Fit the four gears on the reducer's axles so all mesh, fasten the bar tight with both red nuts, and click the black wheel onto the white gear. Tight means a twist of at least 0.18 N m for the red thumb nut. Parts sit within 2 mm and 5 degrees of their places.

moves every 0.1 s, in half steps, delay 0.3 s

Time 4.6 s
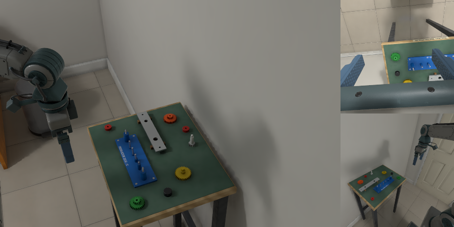C541 R428680422499600500463500593110e341612435

hold
B505500500
B518500500
B535500500
B547500499
B550500499
B543500499
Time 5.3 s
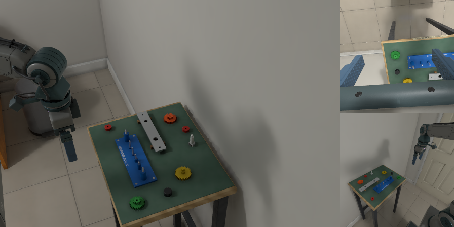C541 R433679425500600500463500593110e347612437

B529500500
hold
hold
hold
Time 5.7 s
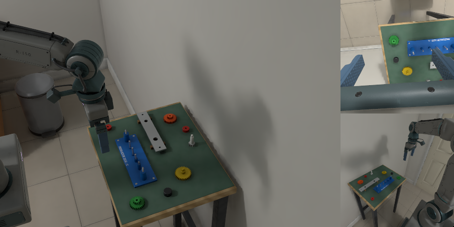C541 R451680431499600500463500593110e364612444

hold
hold
hold
R504502512
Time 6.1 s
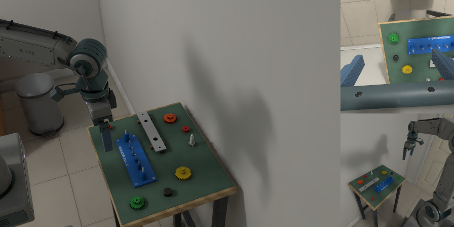C541 R450680431499600500463500593110e364612444

R512508526500500500496
R523516551500498500500
R530524570500498500490
R538530589500498500500
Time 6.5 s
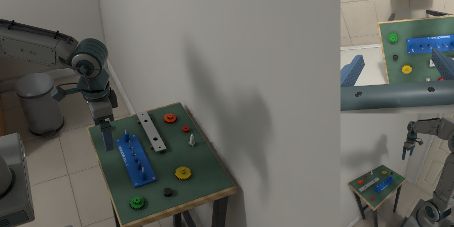C541 R451680434499600500463500593107e365612444

R540534595500498500488
R543536598
R541536596502496499487
R543538598
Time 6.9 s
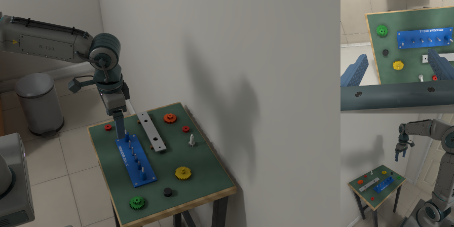C541 R459686450499600500462500592085e372614446

R541540596502498499487
R540542597500498500500
R540542595500496500488
R540544595
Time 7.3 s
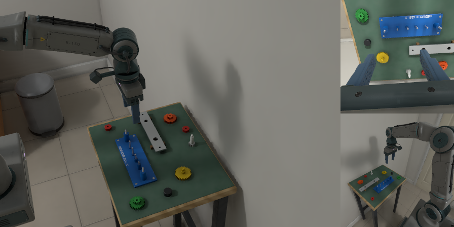C541 R467693468499600500460500592060e381616450

R539546593500498497493
R539550593500498497500
R538552591502498499500
R538556589502496499500
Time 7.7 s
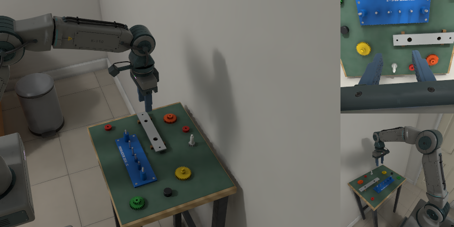C541 R476703490499600499458500591040e396625459

R539558586
R536562585
R535568581500498500500
R533576575500496500500
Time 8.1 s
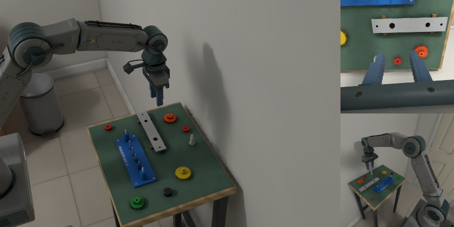C541 R483713506500600500457500590040e405633467

R530582567
R522584553502498499500
R516580538
R510562520
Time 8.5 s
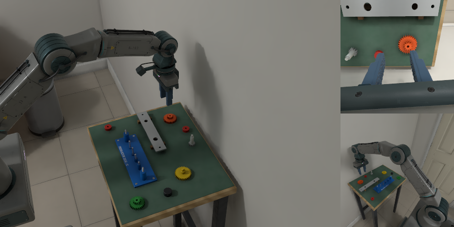C541 R491730524499600499455500589040e418651480

R505542506
R501518502
hold
R500500500500498500500
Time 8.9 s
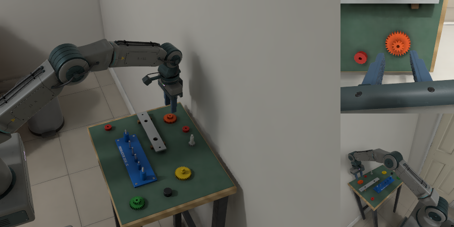C541 R493743529500600500455500589040e422660484

hold
hold
R500506500
R497514500
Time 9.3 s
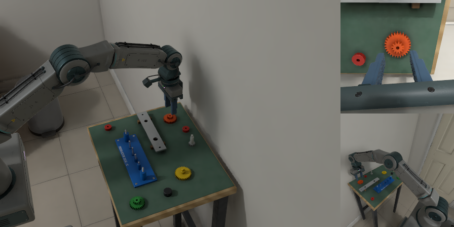C541 R493744529500600500454500589040e422660484

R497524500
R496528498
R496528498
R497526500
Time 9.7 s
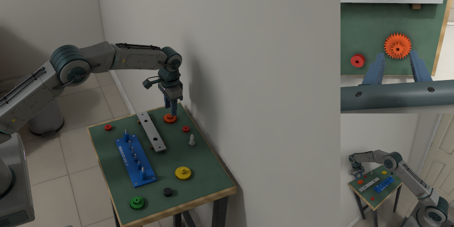C541 R493747529500600500454500589040e422661485

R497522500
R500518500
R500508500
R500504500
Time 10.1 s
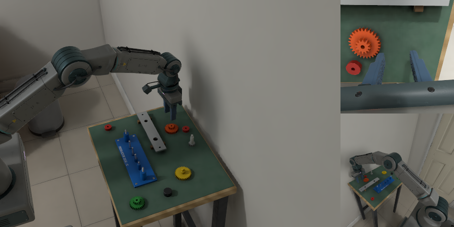C541 R492752529500600500454500589040e423662485

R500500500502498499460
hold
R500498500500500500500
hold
